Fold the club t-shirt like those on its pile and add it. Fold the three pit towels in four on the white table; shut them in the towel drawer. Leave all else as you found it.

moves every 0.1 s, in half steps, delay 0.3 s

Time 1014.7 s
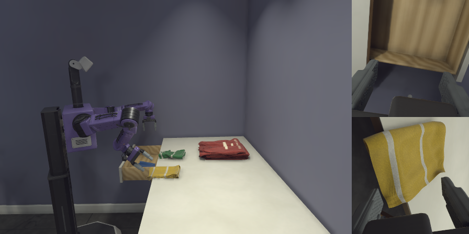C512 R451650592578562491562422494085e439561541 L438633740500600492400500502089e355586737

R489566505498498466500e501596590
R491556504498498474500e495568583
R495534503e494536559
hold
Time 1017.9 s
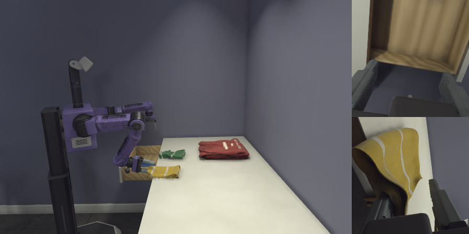C512 R460654591597523490523403498052e443572567 L438633740500600491400500502089e355587737

R514502499
R508500498500500500497
R502500500
hold
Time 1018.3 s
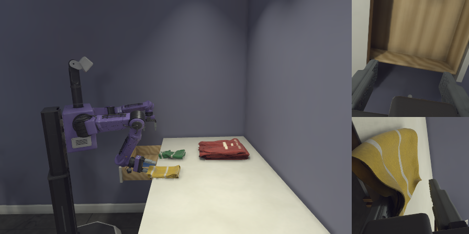C512 R463654591597523490523403498052e443571567 L438633740500600491400500502089e355587737

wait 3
R500504500500500500491
R498510500500500500481
R498514500
R496514501500500500490
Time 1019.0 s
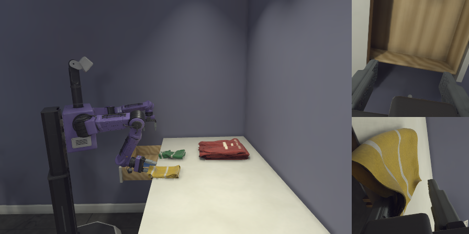C512 R463654591597523489523403498049e443570567 L438633740500600491400500502089e355587737

R496514501
R496514499500500500490e501516498
R496514499
R498514499
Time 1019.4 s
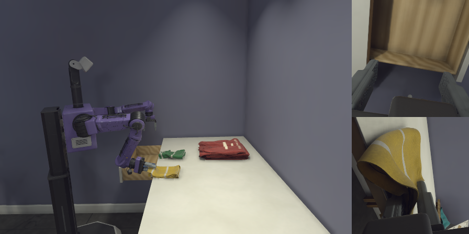C512 R463656591597523489523403498020e443572568 L438633740500600491400500502089e355587737

R498510500
hold
hold
R498500500500500500495
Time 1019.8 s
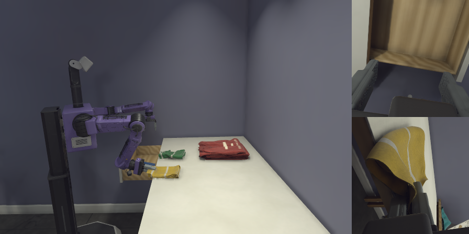C512 R462659591597523489522403498010e443575568 L438633740500600491400500502089e355586737

R500500498500500500495
hold
hold
R500500500
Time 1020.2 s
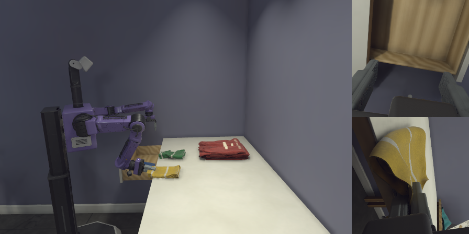C512 R462659591597523489522403498008e443575568 L438633740500600491400500502089e355586737

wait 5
R500494500501500506500
R502486500501500514500
R506472499504500526500
R510460498504500534500
R512450499505500538500
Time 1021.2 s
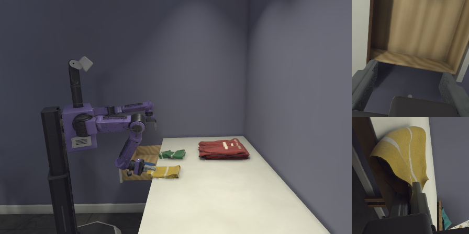C512 R462659591597523489523403498008e443575568 L438633740500600491400500502089e355586737

R514446499503500540500e469386423
R516444498503500540500
R520444497503500540500
R524440498505500540500
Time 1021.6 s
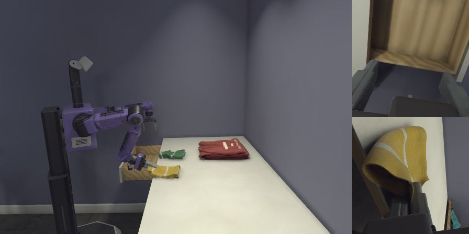C512 R464653590591539490539408496008e442560562 L438634740500600491400500502089e355586737

R526436498506500542500
R529432499506500542500
R529430499506500542500e435452417
R527430500505500540500e442466430
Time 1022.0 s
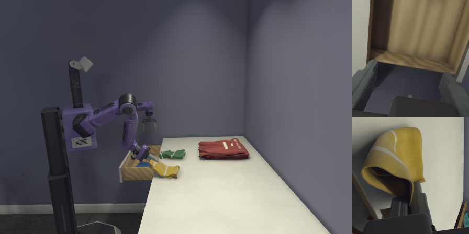C512 R467645590582557490557418494008e434543547 L438633740500600491400500502089e355587737

R525428500505498538500e451476442
R525426500505498538500e460484454
R525426500505498538500e469492464
R524424498505500538500e479498474
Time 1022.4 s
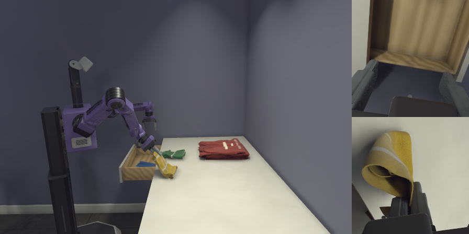C512 R472632589564577492576436491008e423534533 L438633740500600491400500502089e355587737

R520426499505500538500e488502482
R516438500504500532500
R510454500504498524500
R504474501501498514500
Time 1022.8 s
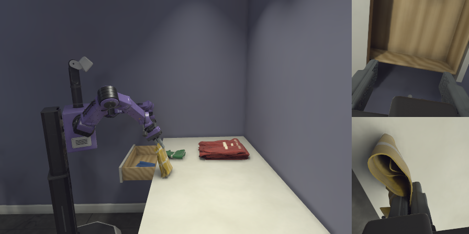C512 R476620589546589495588454490008e417532526 L438634740500600491400500502089e355587737

hold
R500496500
hold
hold
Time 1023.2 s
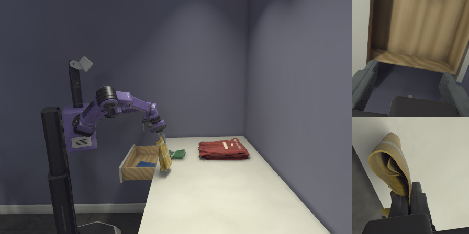C512 R478612589533594497594467490008e417532525 L438634740500600491400500502089e355587737

hold
hold
hold
hold
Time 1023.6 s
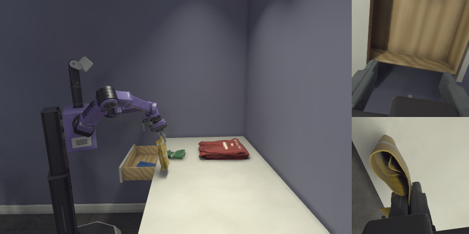C512 R479611589531595497595469490008e417532525 L438633740500600491400500502089e355587737

hold
hold
hold
hold
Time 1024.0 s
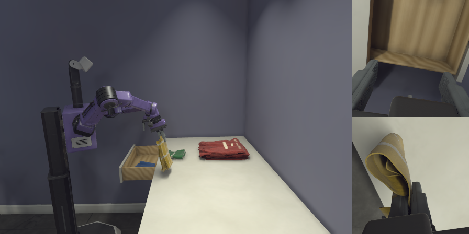C512 R479611589531595497595469490008e417532525 L438633740500600491400500502089e355587737

hold
hold
hold
hold
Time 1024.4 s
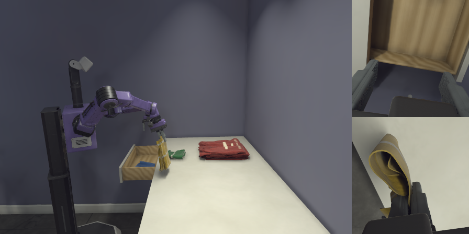C512 R479611589531595497594469490008e417532525 L438633740500600491400500502089e355587737

hold
hold
hold
hold
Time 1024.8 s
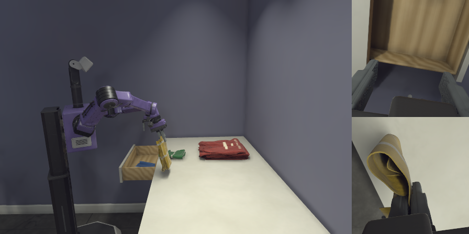C512 R479611589531595497594469490008e417532525 L438633740500600491400500502089e355587737

hold
hold
hold
hold
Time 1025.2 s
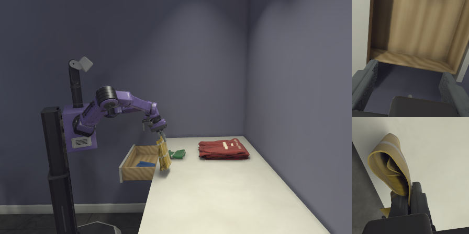C512 R479611589531595497594469490008e417532525 L438633740500600491400500502089e355587737

hold
hold
hold
hold
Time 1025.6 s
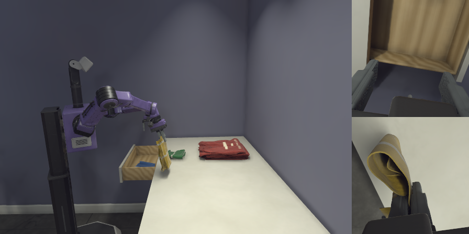C512 R479611589531595497594469490008e417532525 L438633740500600491400500502089e355587737

hold
hold
hold
hold
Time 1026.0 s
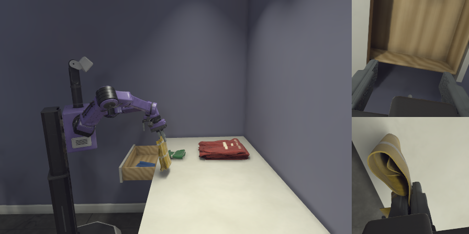C512 R479611589531595497594469490008e417532525 L438633740500600491400500502089e355587737

Re506512492
Re515536478
Re523558468
Re526572463
Re525574467
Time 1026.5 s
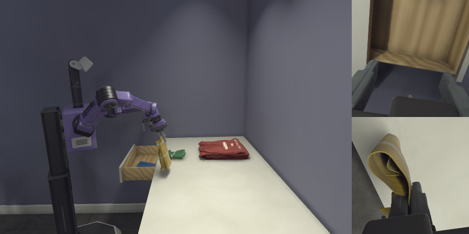C512 R479611589531595496594469490008e417532525 L438633740500600491400500502089e355587737

Re524574472
Re521572476
Re518568481
Re518566488
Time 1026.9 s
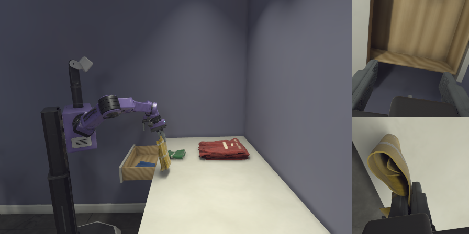C512 R478611589531595497595469490008e421543519 L438633740500600491400500502089e355587737

Re514560489
Re513556493
Re511552495
R498498509500504500500e513538503
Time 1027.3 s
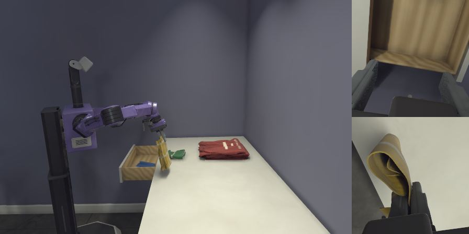C512 R478611589531595497595469490008e424554516 L438634740500600491400500502089e355587737

R493496524500510502500e519516518
R484492547501516504500
R478488571501522506500
R471486587501526506500
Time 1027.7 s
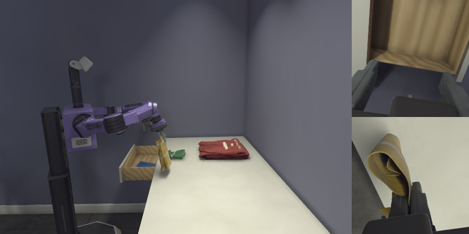C512 R478611589531595496594469490008e426563515 L438633740500600491400500502089e355587737

R467486594503530505500
R465488595503532505500e531462587
R463492593504532507500e527468588
R461494594504532507500e522468591
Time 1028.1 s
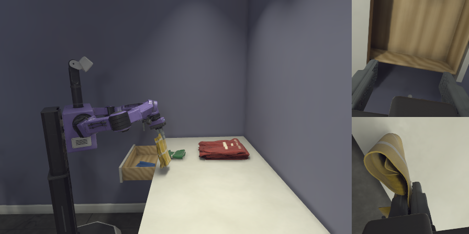C512 R476609599528596494594471479008e432560524 L438633740500600492400500502089e355587737

R461496594504532507500e516468593
R458496592504532507500e510468592
R458498590504532507500e505474591
R455500589506534507500e502478586
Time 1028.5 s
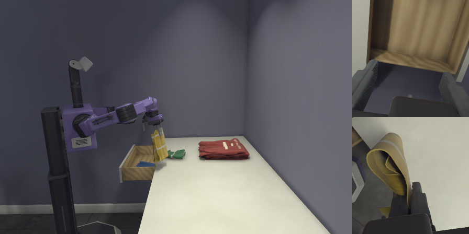C512 R470608613524597491590475464008e437553539 L438633740500600492400500502089e355587737

R455504589508536506500e499484582
R453508587510538506500e496486579
R451512586510538506500e494492578
R449514586510540506500e491494574
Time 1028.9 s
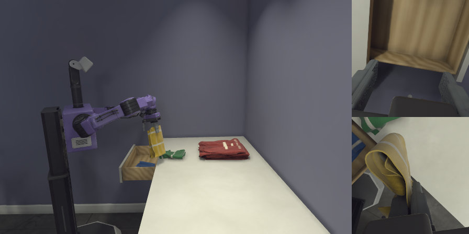C512 R464607628517598488582479447008e438549554 L438634740500600492400500502089e355587737

R446518585510540506500e489498575
R448518584510540508500e486500571
R450520582510538508500e486504569
R451520579510538508500e484506563
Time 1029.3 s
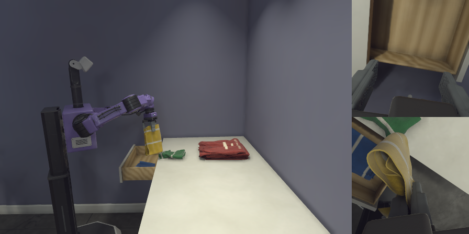C512 R456609643512599490569485430008e437547568 L438633740500600492400500502089e355587737

R455522579510538506500e482508564
R457522578510538506500e480510562
R460524582509536504500e479516567
R461526585509532502500
